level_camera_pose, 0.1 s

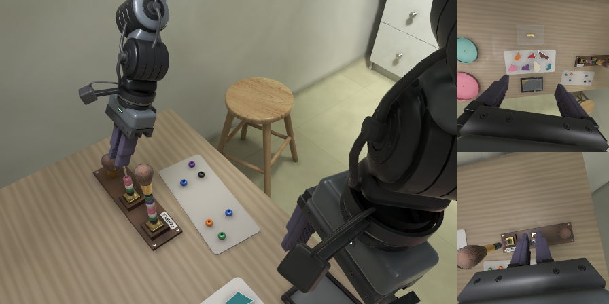R -215 606 581, -33 90 -27, -62 0 78, 16. L 95 384 197, -17 98 5, -44 -12 89, 94. Base. Camera 759, 0 71 70, 100 0 0
R446652395467590473438500578016 L524596299483598505456488589094 B500500500

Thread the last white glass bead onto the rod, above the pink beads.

R446655395467590473438500578013
